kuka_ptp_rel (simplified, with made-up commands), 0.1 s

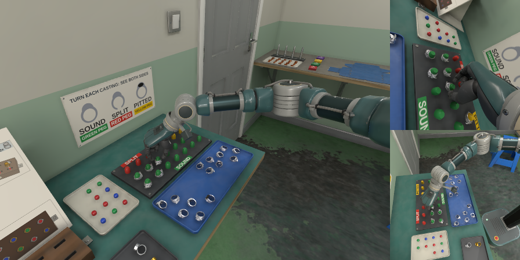R joints 73 42 -81 70 81 -46 -17, 697 -194 37, 9 -11 -99, 76 65 -1, 14, tips 15 26 125, 15 66 126, 6 44 72, -10 40 64, -22 39 58. Torso joints 667. Base. Camera 322 292 550, 35 -76 -55, -90 -43 1

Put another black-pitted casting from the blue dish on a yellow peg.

PTP_REL {A1 0.25, A2 0.90, A3 0.53, A4 1.50, A5 1.13, A6 -1.03, A7 -1.34}
GRIP(19.4)
SET_index({index_x 0.0, index_y 1.1, index_z 0.0})
SET_middle({middle_x 0.1, middle_y 0.1, middle_z 1.2})
SET_ring({ring_x 0.0, ring_y -0.1, ring_z 1.7})
SET_little({little_x -0.2, little_y 0.0, little_z 1.1})
